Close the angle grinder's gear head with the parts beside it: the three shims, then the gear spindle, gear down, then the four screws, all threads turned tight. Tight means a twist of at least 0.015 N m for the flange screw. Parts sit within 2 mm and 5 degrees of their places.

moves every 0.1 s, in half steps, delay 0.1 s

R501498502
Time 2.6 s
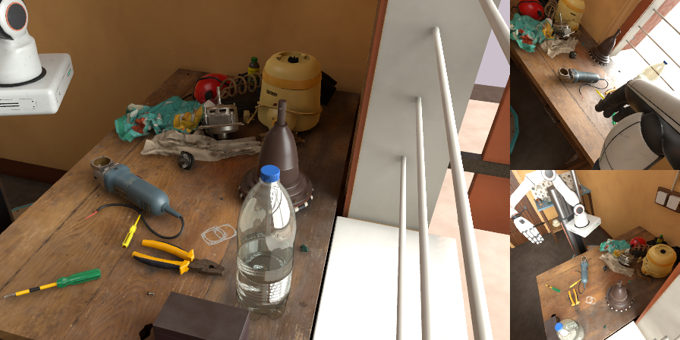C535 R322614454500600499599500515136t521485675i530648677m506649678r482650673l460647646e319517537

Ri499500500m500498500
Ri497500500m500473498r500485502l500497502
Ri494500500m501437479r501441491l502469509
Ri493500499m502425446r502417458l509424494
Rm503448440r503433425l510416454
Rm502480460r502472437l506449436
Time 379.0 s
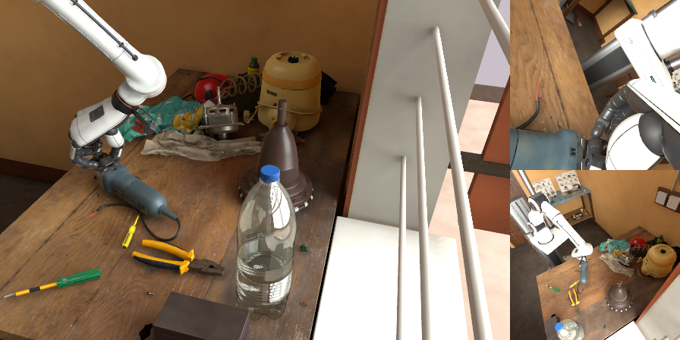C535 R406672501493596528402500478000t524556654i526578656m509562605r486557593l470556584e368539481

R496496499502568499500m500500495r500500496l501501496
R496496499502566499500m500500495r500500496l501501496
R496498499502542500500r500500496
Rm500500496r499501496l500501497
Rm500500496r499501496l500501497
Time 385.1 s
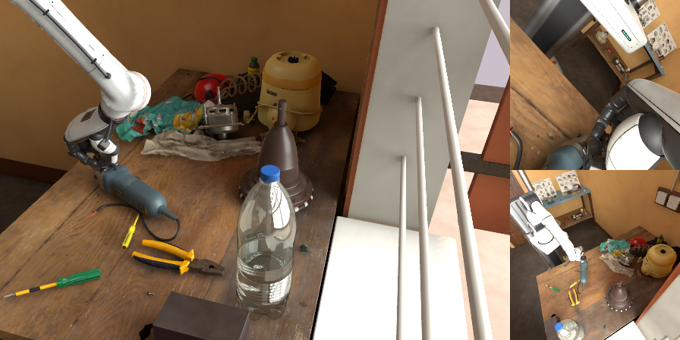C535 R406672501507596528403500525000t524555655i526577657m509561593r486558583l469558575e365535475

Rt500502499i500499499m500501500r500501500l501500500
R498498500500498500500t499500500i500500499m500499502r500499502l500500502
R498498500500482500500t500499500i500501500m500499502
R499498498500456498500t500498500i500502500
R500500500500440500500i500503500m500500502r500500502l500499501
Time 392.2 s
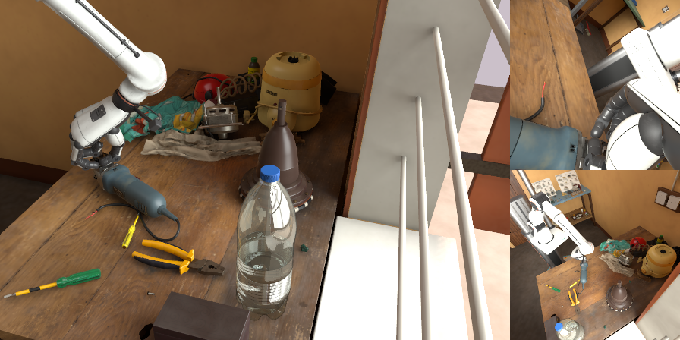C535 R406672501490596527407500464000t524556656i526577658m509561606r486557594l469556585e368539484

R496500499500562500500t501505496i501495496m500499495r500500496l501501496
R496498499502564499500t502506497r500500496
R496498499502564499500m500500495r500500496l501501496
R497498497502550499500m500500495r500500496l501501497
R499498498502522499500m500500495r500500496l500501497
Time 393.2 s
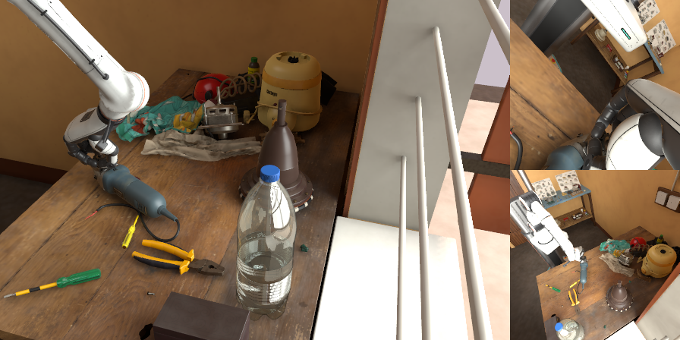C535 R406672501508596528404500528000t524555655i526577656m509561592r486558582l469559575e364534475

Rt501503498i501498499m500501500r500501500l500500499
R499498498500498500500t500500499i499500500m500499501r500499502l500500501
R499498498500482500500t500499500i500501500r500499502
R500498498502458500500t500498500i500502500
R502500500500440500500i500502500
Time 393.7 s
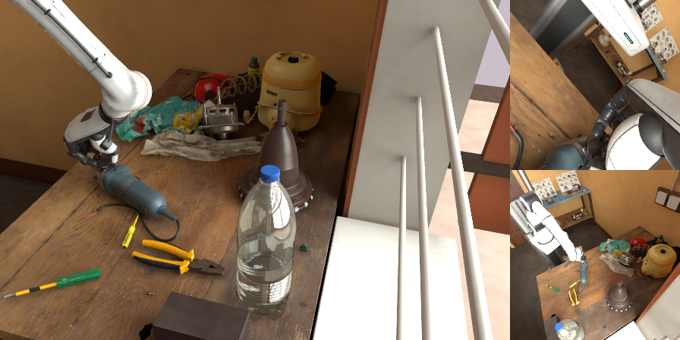C535 R406672501504596529401500512000t524555655i526578656m509561592r486558583l469559575e366536476

R502500500500436500500m500500505r500499503l500499502
R502500500498434500500i499501500m500500508r499500505l501496505
R500500500498434500500m499500509r500499504l501497505
R502500500498448500500m499501506r500500503l500500502
R500498500498476501500m500502505r500500503l501500502
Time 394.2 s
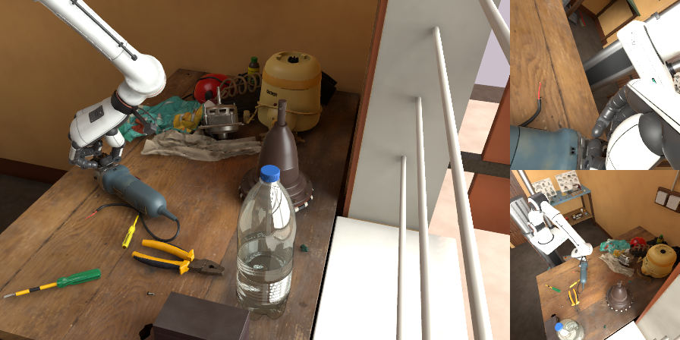C535 R406672501487596527410501456000t524554654i526580657m509560601r486557588l469556579e368540486

Rm500501503r500500503l501500502
Rm500501503r500500503l500500502
Rr500500503l500500503
Rt500505500i500495500r500500503l500500503
R499500498500502500500
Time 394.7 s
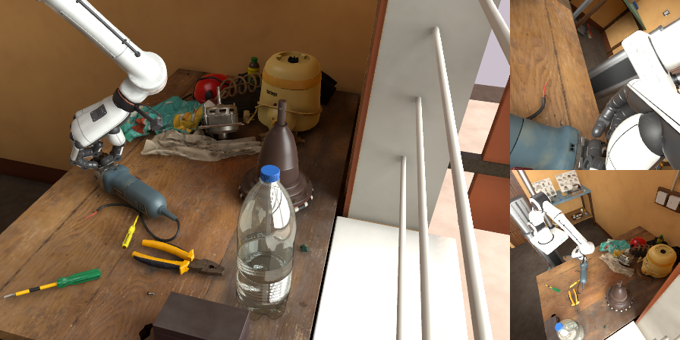C535 R406672501486596526411500454000t524555655i526579657m509562605r486557593l469556584e368540486

R497500497500518500500i501495500
R496500499500542498500t500500499i500498498
R494500499500560498500t501502498i501496497m500500498r500500498l501500498
R496500499500564500500t501505497i501495497m500499495r500500496l501501496
R496498499502564500500t502506497r500500496
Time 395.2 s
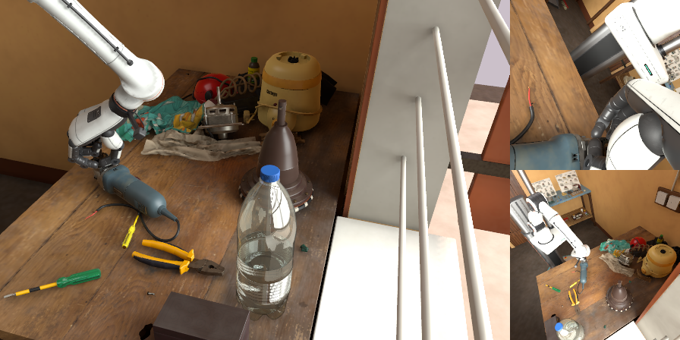C535 R406672501498596528400500492000t524555655i526577656m509562603r486557591l470556582e367538480

R496498499502566499500m500500495r500500496l501501496
R496498499502552499500m500500495r500500496l501501497
R498498500502524499500m500500496r500500496l500501497
Rm500500496r499501496l500500497
Ri500496498m500500496r499501496l500501497
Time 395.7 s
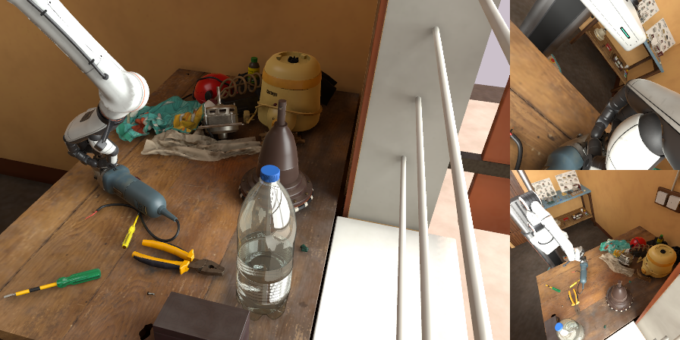C535 R406672501508596528404500528000t524555655i526577656m509561595r486557585l470558577e364534474

Rt501504498i500498499m500500496r500501496l500501497
Rt500502499i500499500m500500499r500500499l500500499
R498498500500498500500t501500500i501500500m500500503r500499502l500499502
R499498498500482500500t500499500i500501500m500500503
R500498498500456500500t500498500i500502500r500500502
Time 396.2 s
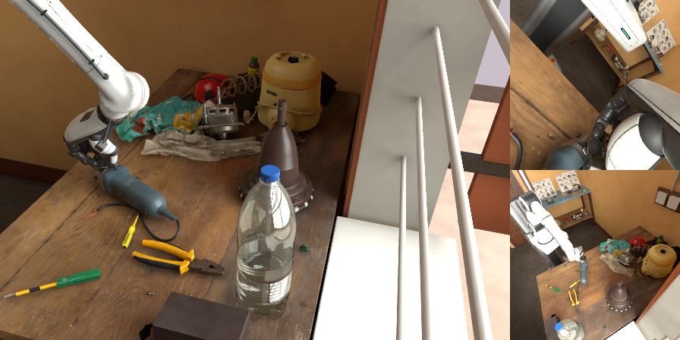C535 R406672501507596528403500522000t524555655i527577656m509561595r486557584l469558576e365535475

R502500499500440500500m500500502r500500502l501500501
R502500500500434500500i499502500m500500503r500500503l500500502
R500500500498434501500m500500503l500500504
R500500500498434501500m500500503r500500503
R502500500498448500500m499500503r500500503
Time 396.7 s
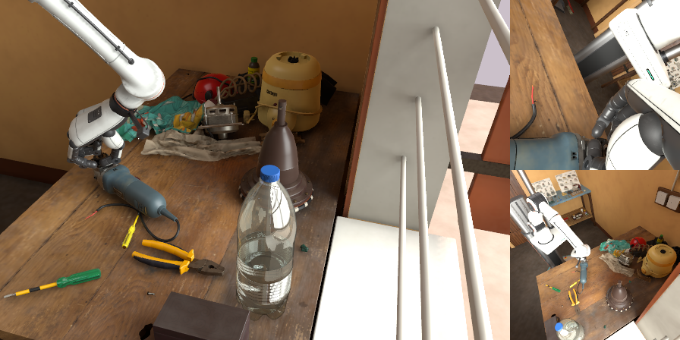C535 R406672501489595528407500463000t524553655i526580657m509561598r486557588l469558580e368540484

R500500500498474500500m499500503r500500503l500500502
Rm500500503r500500503
R498498500m500500503r500500503l500499502
Rm500500503
R498498500500502500500t500505500i500495500m500501504r500501502l501498502
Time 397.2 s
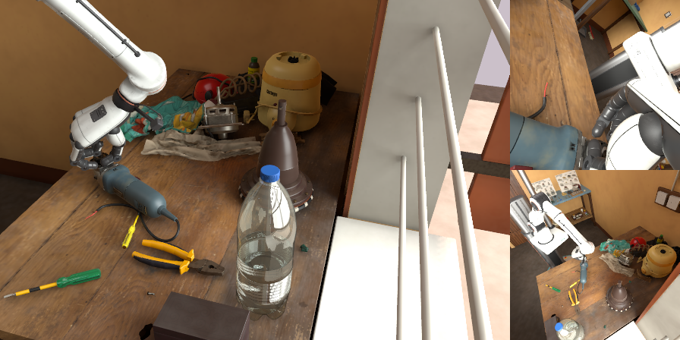C535 R406672501486596526412500453000t524553655i526581657m509560603r486557593l469557583e368540487

R498500500500504500500
R499500498500518500500t500505500i501495500
R496498499500542500500t500500499i500498499
R494500499500560500500t501502497i501496497m500501498r500500498l501500498
R496500499500566498500t501505496i501495496m500499495r500500496l501501496
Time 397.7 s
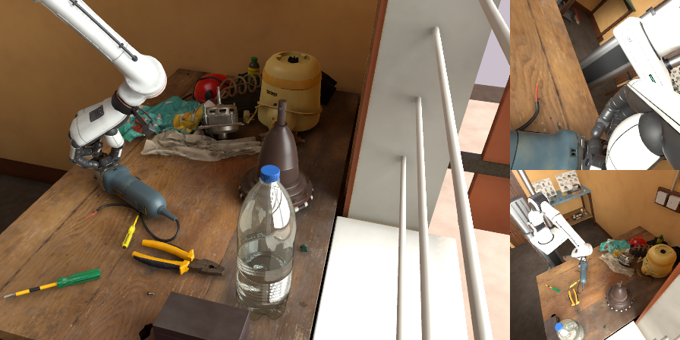C535 R406672501494596528402499480000t524555655i526577657m509562605r486557594l470555584e368539482

R496498499502568499500t501506497m500499495r500500496
R496498499502568499500m500500495r500500496l501501496
R497496497502552500500m500500495r500500496l501501497
Rm500500496r499500496l500501497
R499498498502506499500t502506497m500500496r499501496l500501497
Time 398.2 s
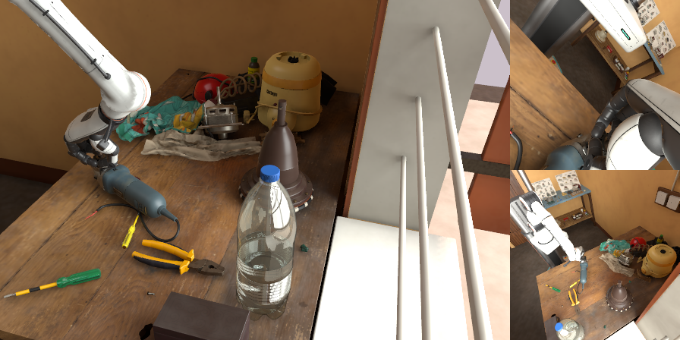C535 R406672501508596527404499529000t523556655i526577656m509561596r486557587l470557578e364535475

Ri500496499m500500496r500501496l500501497
Rt502503499i500498500m500500496r500501496l500501497
Ri500499500m500502498r500502498
R498498500500498500500t501501499m500501500r500501500l500500501
R498498500500496500500t499500500i500500499m500499502r500499502
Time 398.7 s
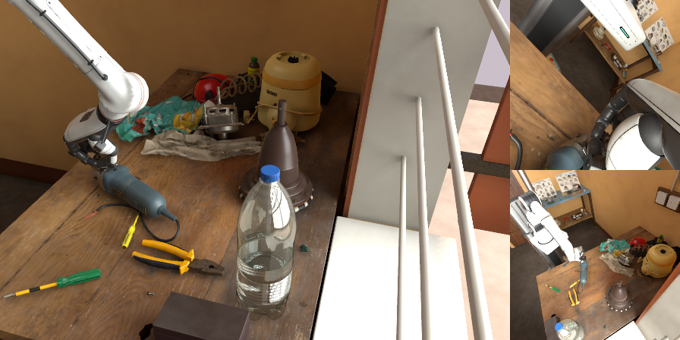C535 R406672501508596528404500529000t524556655i526577657m510563592r486559582l469559574e364534474

R499498498500482500500t499499500i500501500m500499502
R500498498500456500500t499498500i500502500
R502500499500440500500t500498500m500500501
R502500500500434500500m500500506r500499503l500499502
R502500500498432500500t501499500i500501500m499500507r500498504
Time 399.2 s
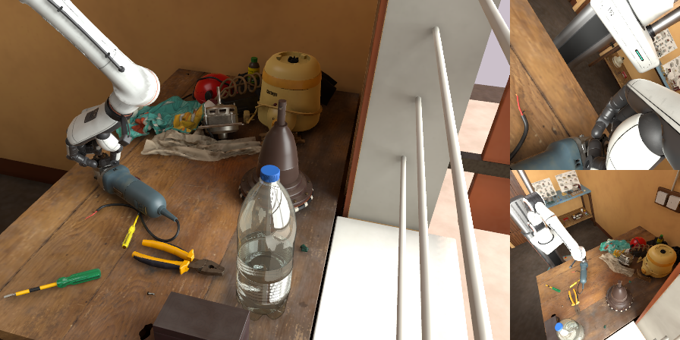C535 R406672501497595530401500488000t523554655i526579657m510561596r486557585l469558576e367538480

R500500500498432500500m499500506r500498504l501497505
R500500500498448500500t501500500m499501505r500500503l501498505
R500500500498474501500m500500503r500500503l501498504
Rm500500503r500500503l500500503
Rm500501502r500500502
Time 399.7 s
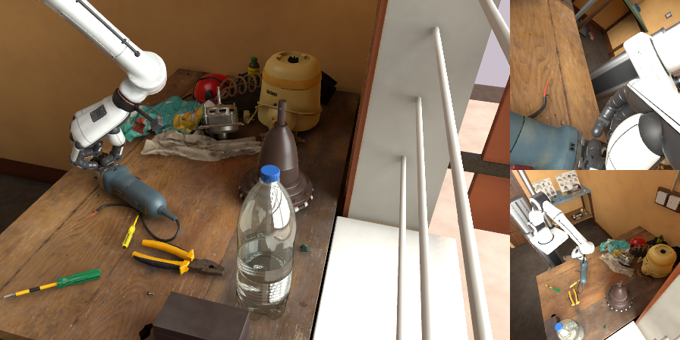C535 R406672501486596526412500452000t524553655i526580657m509561604r486556591l470555583e368540487

R498498500m500501502r500501502l500501502
R498498500500502498500t500505500i500495500r500501502
R498498500500504498500
R496498499500518500500t500505500i500495500
R496498499500544500500t500501499i500498499
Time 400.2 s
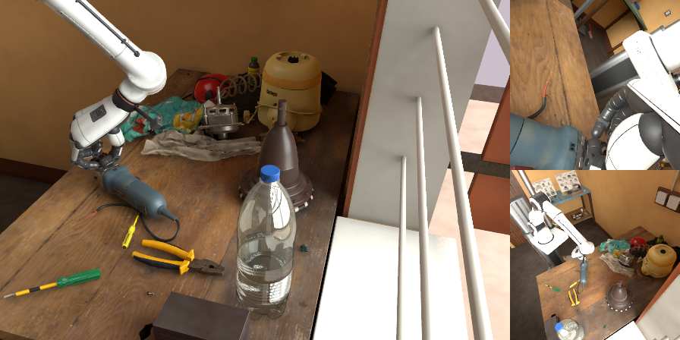C535 R406672501488596526409500458000t524556656i526578658m509562605r486557594l469556585e368540486

R494500499500562500500t501503497i501497497m500500497r499501498l501500498
R494500499500568500500t501505496i501495496m500499495r500500496l501501496
R496498499502568500500t501506497r500500496
R496498499502568499500m500500495r500500496l501501496
R496498499502552499500i501495498m500500495r500500496l501501497
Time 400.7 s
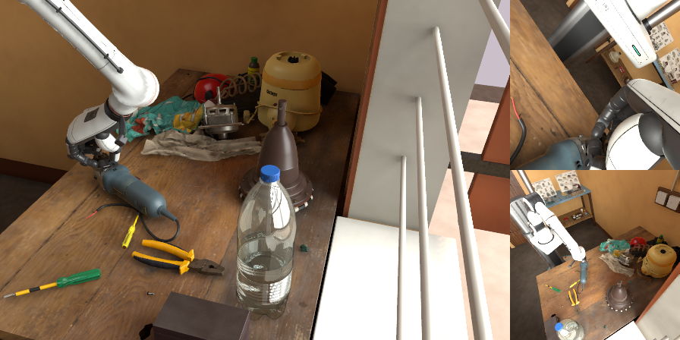C535 R406672501505596528402500519000t523556655i526577656m509561600r486557589l470557580e365536476

R497496497502524499500m500500496r500501496l500501497
R499498498m500500496r500501496l500500497
Rt502505497i501496498m500500496r500501496l500501497
Ri500497498m500500496r499501496l500501497
Rt501502499i500498499m500500499r500500499l500500499
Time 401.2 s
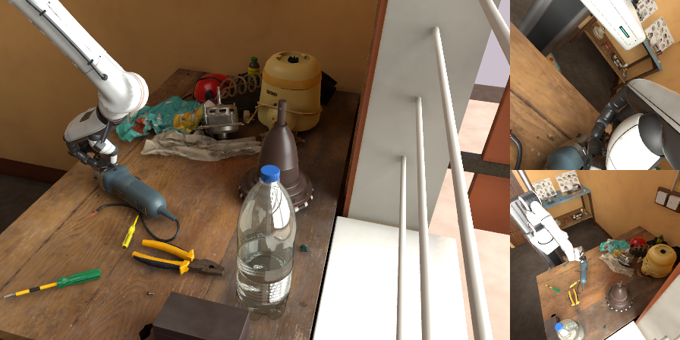C535 R406672501509596528404500529000t524556655i526577656m509561592r486558582l469559575e364534474

R499498498500498500500t499500500i500499500m500500503r500500502l500499502
R499498498500484500500t500499500i500501500m500500503r500499503
R500498498500462500500t500498500i500502500r500500502
R500498500500448500500t500497500i500502500
R500500500500444500500t501498500i500502500m500500503r500500503l501499503
